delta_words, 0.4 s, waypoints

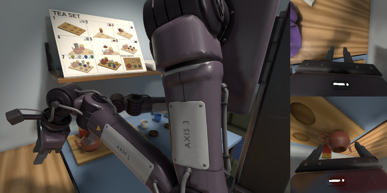R -213 414 653, -51 85 13, -26 0 -97, 106. L -290 312 382, -51 86 7, -50 -36 79, 30. Base. Camera 502, 1 31 95, 100 -5 0

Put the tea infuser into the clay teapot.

R right 43 up 26 near 5 cw 2 close 8 L right 0 B500500500
